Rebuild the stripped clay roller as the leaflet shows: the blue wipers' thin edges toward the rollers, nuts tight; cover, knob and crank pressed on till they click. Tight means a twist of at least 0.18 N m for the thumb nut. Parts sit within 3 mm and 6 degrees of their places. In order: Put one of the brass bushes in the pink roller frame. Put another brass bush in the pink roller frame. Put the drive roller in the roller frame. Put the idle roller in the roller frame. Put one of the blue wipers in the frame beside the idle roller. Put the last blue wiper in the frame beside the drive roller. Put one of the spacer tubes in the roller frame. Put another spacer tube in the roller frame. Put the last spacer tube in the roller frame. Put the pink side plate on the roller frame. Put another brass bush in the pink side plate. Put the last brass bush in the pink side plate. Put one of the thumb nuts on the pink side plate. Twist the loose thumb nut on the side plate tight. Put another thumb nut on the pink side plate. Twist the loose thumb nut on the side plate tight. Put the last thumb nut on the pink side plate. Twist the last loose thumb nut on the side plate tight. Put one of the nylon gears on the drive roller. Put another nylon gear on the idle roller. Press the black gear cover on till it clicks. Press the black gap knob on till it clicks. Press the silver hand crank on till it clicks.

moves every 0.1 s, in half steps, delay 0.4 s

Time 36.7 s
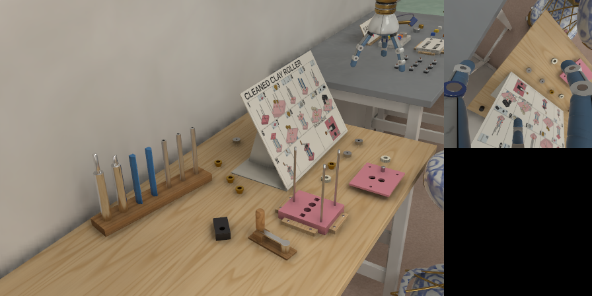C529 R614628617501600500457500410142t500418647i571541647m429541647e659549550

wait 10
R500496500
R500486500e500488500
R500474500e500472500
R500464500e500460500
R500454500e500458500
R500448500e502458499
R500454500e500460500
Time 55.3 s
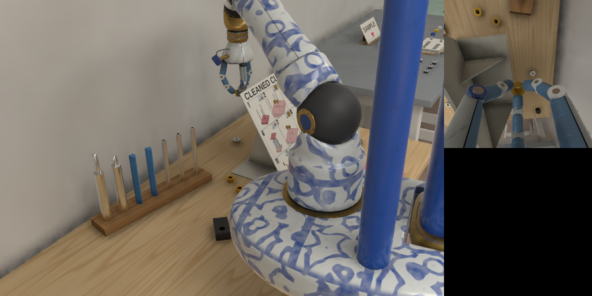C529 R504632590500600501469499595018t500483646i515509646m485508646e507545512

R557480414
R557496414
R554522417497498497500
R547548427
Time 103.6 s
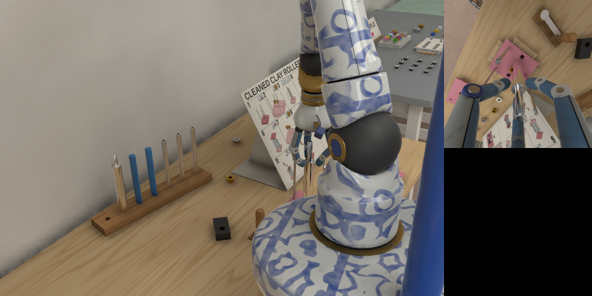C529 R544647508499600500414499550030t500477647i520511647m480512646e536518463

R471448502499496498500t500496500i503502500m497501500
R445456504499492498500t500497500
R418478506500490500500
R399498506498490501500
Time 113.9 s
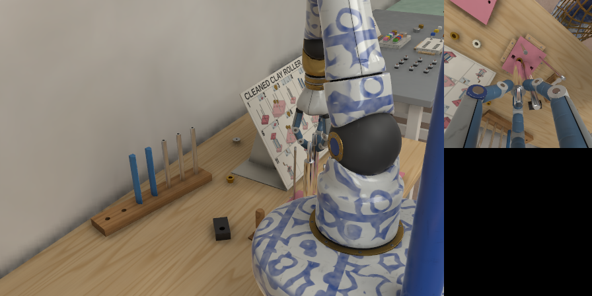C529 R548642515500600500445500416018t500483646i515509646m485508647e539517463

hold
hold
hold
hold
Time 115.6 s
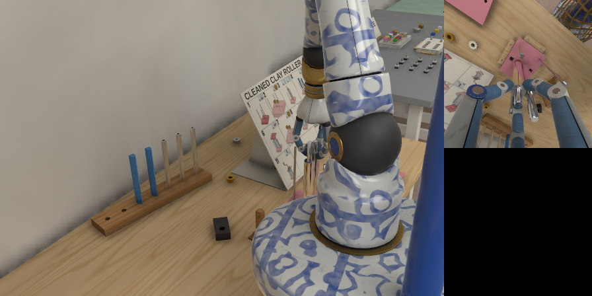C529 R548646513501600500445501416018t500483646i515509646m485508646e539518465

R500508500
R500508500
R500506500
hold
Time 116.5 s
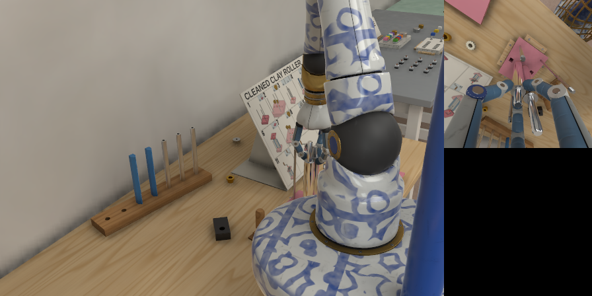C529 R548650513501600500445501416018t500483646i515509646m485508646e541519468

R500500500t500513494i485489491m516490490
Rt500502499i497498499m503498499
Rt500499500i501500500m499500500
Rt500499500i501501500m499501500
Rt500499500i501501500m499501500
Rt500498500i502501500m499501500
Rt500498499m499501499
hold
Rt500500499m499501500
Rt500500501
Rt500500501
hold
Rm500501500
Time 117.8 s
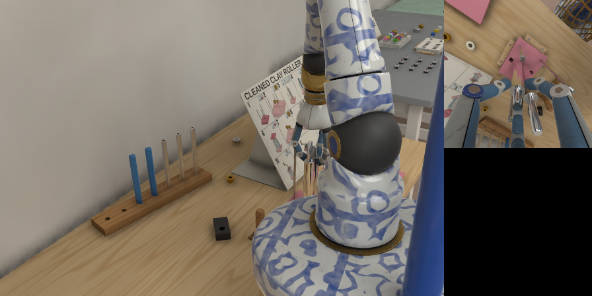C529 R548650513501600500445501416027t500478646i519510647m482510646e541519468

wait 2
R500480500
R500458500
R499446498
R500444500
R500442500
R496444499498504501500t500498500i502502500m498501500
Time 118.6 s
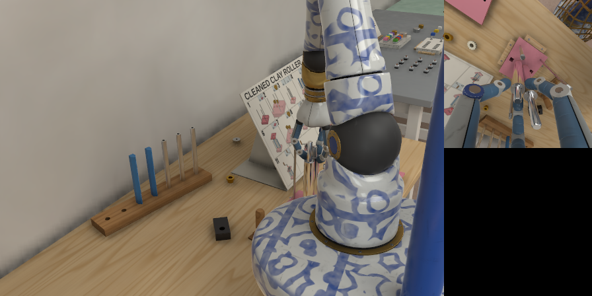C529 R548647513501600500445501416027t500478647i519510647m482511647e541519466

R474450504498520501500t500497500i503502500m497501500
R449458511498540501500
R425478515498560501500
R411500517500572500500
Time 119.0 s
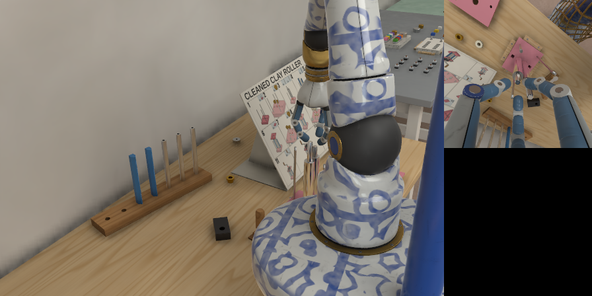C529 R548634513501600501445501417027t500478647i519510647m481511647e542514457

R403512519500576500500
R403516517498576501500
R405516517499576502500
R405516517501578502500
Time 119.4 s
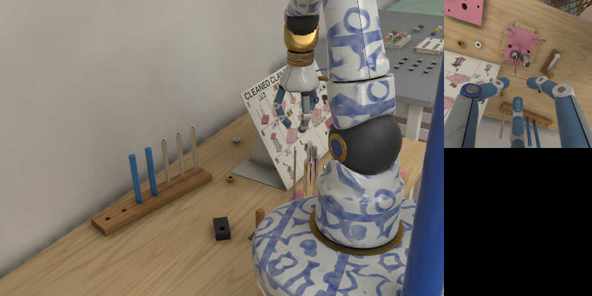C529 R535627516501600500419501441033t500475647i521512647m479512647e539512452

R405516517501578502500e432528510
R403516519501576502500
R403514519500576500500
R407514518500576500500
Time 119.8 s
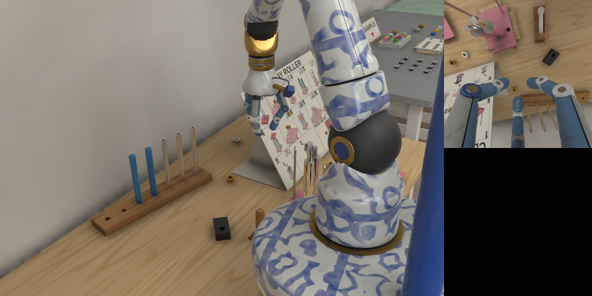C529 R514631520501600499400501495034t500475647i522512647m479512647e528516457

R407516518501576502500
R405516518501578502500
R403516519501578502500
R405516518501576502500
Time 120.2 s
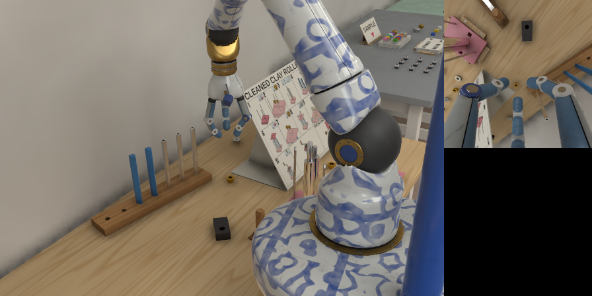C529 R490634524501600499418501557034t500475647i522512647m479512647e509526460

R405516518500576500500
R406516520500578500500
R410516519501576502500
R418516519501568502500
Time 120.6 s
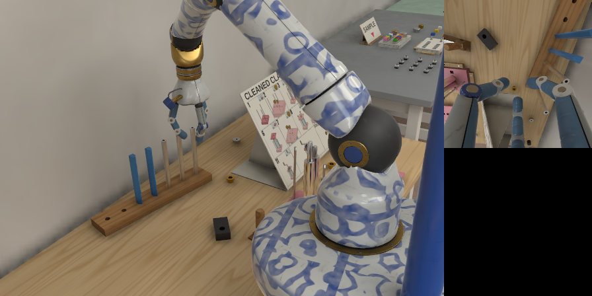C529 R471637528501600499456501590034t500475647i522512647m479512647e498534461

R438520515501552502500
R459524510501536502500
R481514508501518502500
hold
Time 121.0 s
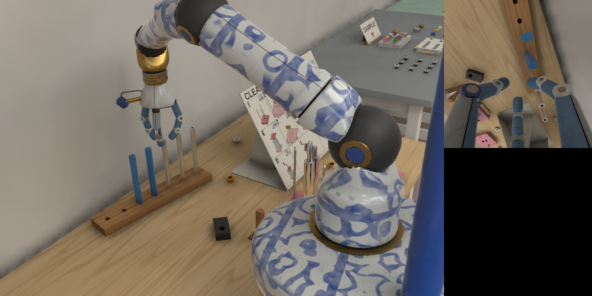C529 R451641531501600499511501599034t500475647i522512647m479512647e487549463

hold
hold
hold
hold
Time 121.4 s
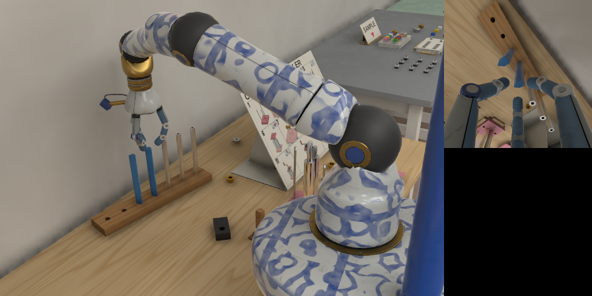C529 R443645533500600499533500594034t500475647i522512647m479512647e483560466

R499514502
R497528503
R499530502500502500500
R501522502
R500512500
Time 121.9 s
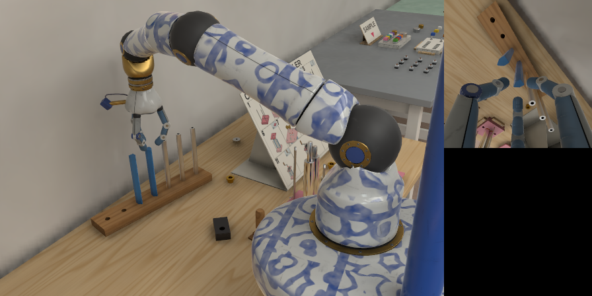C529 R443644533500600499533500594034t500475647i522512647m479512647e483559466

hold
hold
Rt500503500i497498500m503499500
Rt500506500i495497500m505498500
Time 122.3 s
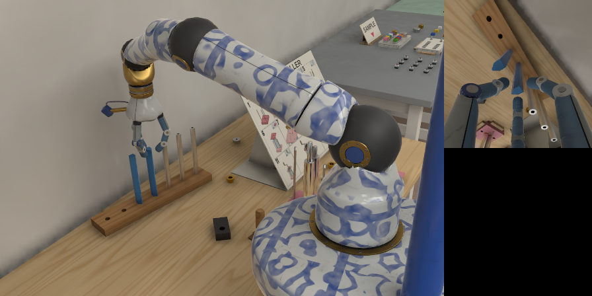C529 R443650534500600499534500594034t500475647i522512647m479512647e482563467

hold
Rt500506500i495497500m505497500
Rt500506500i495497500m505497500
Rt500506500i495497500m505497500
Rt500506500i495497500m505497500
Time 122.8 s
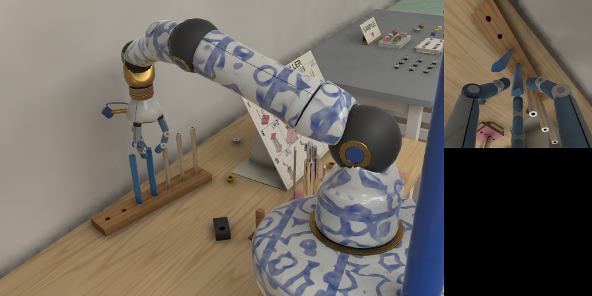C529 R443651534500600499534500594029t500478647i520511647m481511647e482563467

Rt500506500i495497500m505497500
Rt500503498i496498498m504497498
Rt500509495i488493493m512493493
Rt500514491i481489487m519489487
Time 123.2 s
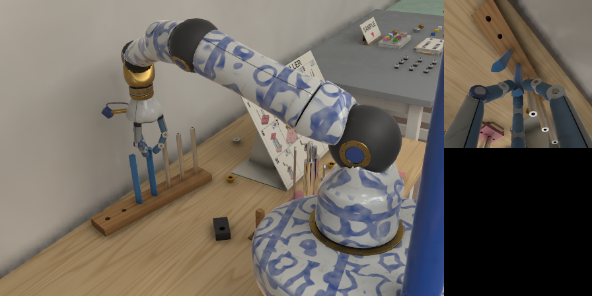C529 R443651534500600499534500594015t500485647i514508647m486508647e482563467

Rt500516491i480488486m521488486
hold
Rm520489487
hold
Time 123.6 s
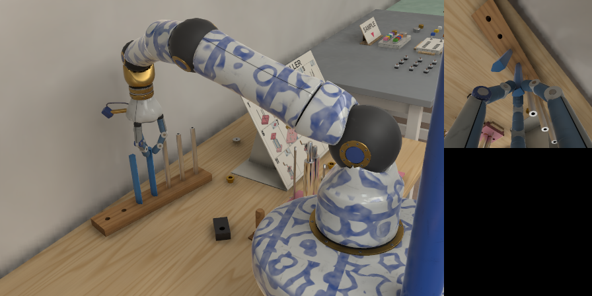C529 R443651534500600499534500594011t500487647i512507647m488507647e482563467

hold
R500482500
R500464500
R502452499
R504444501e507476488
R514426498500504500500
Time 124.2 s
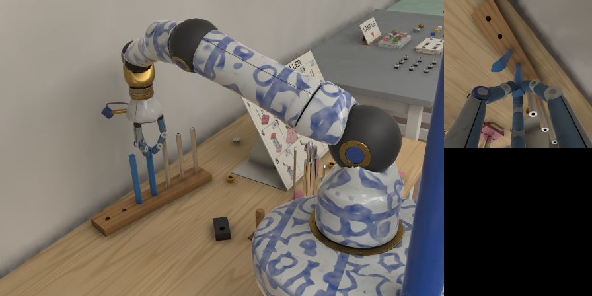C529 R443650534500600499534500594010t500488646i511506646m489507647e482563467

R528412496500510500500
R552412492500518500500
R570426489499524498500
R586442486499528498500
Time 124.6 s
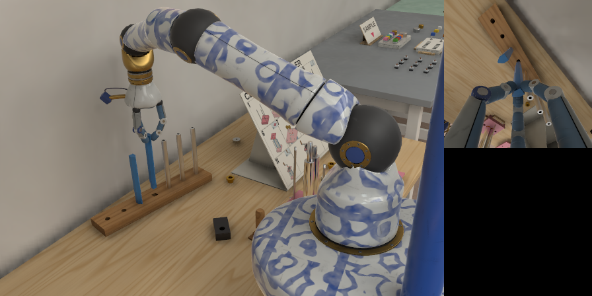C529 R443639534500600500534500594010t500488646i511506646m489507647e483558466

R596458487499532498500
R602468485499534498500e530448468
R602470485497536497500
R604472485497536497500
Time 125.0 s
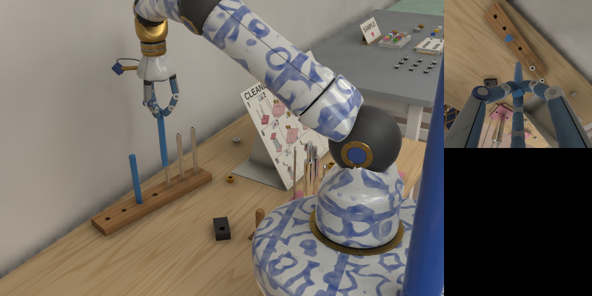C529 R455621532499600500548500588010t500488646i511506646m489507647e489544460

R605472487499536498500
R605472487499536498500
R605472487499536496500
R605472487499536496500
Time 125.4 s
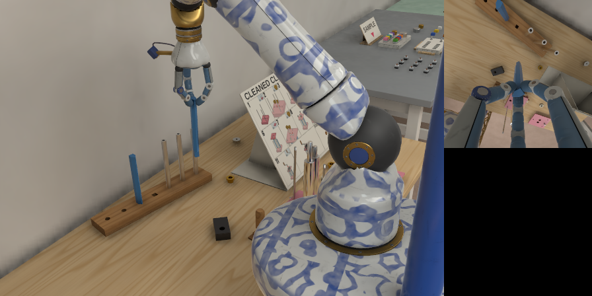C529 R478614529499600500569500573010t500488646i511506646m489507647e496531453

R605472487499534498500e533474484
R605472487499534498500
R603472487499536496500
R605470487498536499500
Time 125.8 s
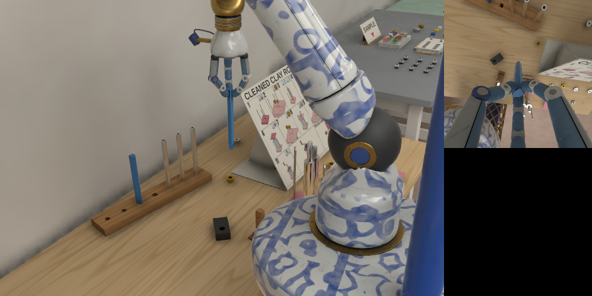C529 R500608526499600500586500552010t500488646i511506646m489507647e506522448

R605472487498536499500
R605478487499536498500
R603488487499536496500
R595516488499532496500
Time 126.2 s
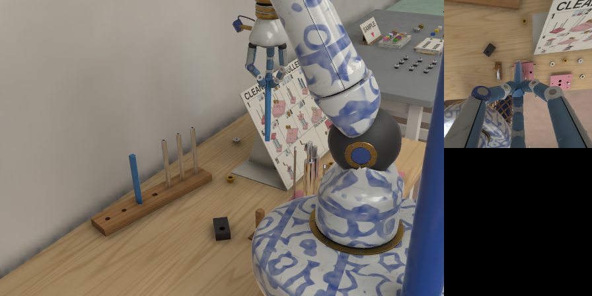C529 R523601523499600501596501527010t500488646i511506646m489507647e514517445

R581550490499526498500
R551580495499518498500
R524598497
R506604498501502498500
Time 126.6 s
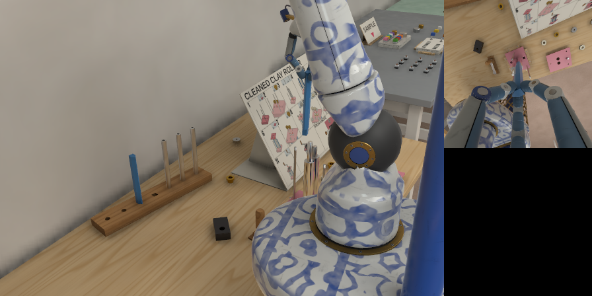C529 R546598519499600500600501500010t500488646i511506646m489507647e522513444

R502606499
R500604500
R498598501502500499500
R498578501
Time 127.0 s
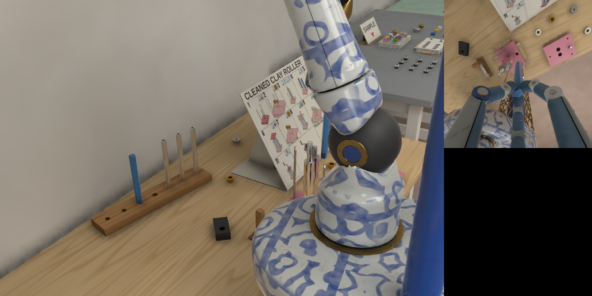C529 R555616518500600499599500490010t500488646i511506646m489507647e521517453

R499556498
R499528498
hold
R498500501
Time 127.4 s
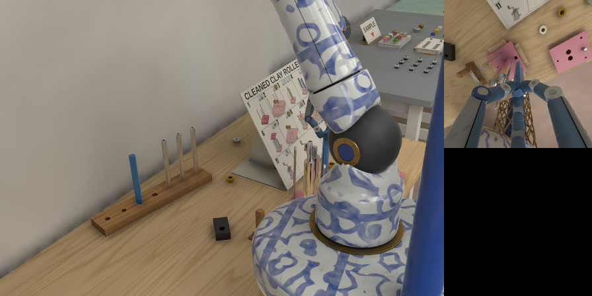C529 R555638518500600499599500489010t500488646i511506646m489507647e518524465

hold
hold
hold
R492502502500502500500
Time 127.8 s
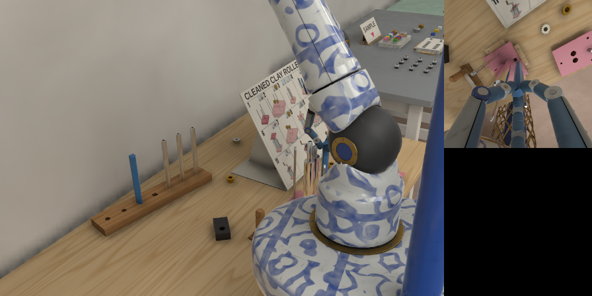C529 R555644518500600500599500489010t500488646i511506646m489507647e518527469

R484504503500504500500i480490487m520488486e485508498
R482504503500504500500
R486502502500504500500
R492502502
hold
